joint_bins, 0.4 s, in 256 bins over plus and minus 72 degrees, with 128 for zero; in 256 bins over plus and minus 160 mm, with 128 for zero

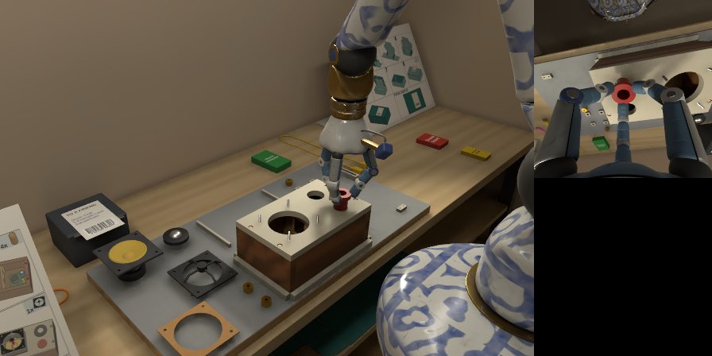R joints -9 20 -21 126 12 37 -71, 411 -55 146, -2 1 -100, 64 77 0, 29, tips 0 -22 146, 21 11 146, -19 11 146. Torso joints 593. Base. Camera -30 545 584, 64 -60 -49, -68 -73 0

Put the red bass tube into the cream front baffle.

129 130 129 129 130 125 126 25 128 128 128 128 128 128 128 128 128 128 128 128 128
